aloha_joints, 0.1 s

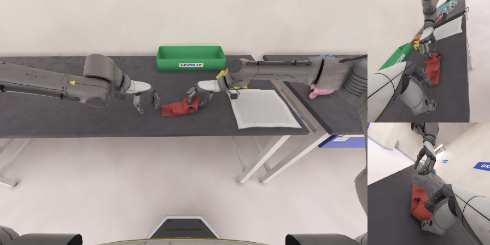R joints 81 55 -85 96 137 -28 -54, 659 -59 26, 6 34 -94, 16 93 34, 30, tips 15 28 134, 25 74 135, 7 74 135, -12 75 132. L joints 92 73 -101 131 62 -34 45, 569 150 73, 0 0 -100, -67 74 0, 40, tips 14 -23 134, 25 -79 135, 6 -79 135, -11 -79 132. Torso joints 586. Base. Head 0 49. Camera 134 1 482, 66 0 -75, 0 -100 0
[1.613, 1.277, -1.768, 2.286, 1.075, -0.600, 0.785, 0.39, 0.014, -0.023, 0.134, 0.025, -0.079, 0.135, 0.006, -0.079, 0.135, -0.011, -0.079, 0.132, 1.417, 0.960, -1.488, 1.684, 2.387, -0.486, -0.949, 0.29, 0.015, 0.028, 0.134, 0.025, 0.074, 0.135, 0.007, 0.074, 0.135, -0.012, 0.075, 0.132, 0.586, 0.000, 0.000, 0.000, 0.001, 0.850]

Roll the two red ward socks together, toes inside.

[1.613, 1.277, -1.768, 2.285, 1.076, -0.600, 0.785, 0.39, 0.014, -0.022, 0.134, 0.025, -0.079, 0.135, 0.006, -0.079, 0.135, -0.011, -0.080, 0.132, 1.417, 0.959, -1.490, 1.683, 2.386, -0.486, -0.949, 0.26, 0.015, 0.031, 0.134, 0.025, 0.073, 0.135, 0.006, 0.072, 0.135, -0.012, 0.071, 0.131, 0.586, 0.000, 0.000, 0.000, 0.002, 0.849]
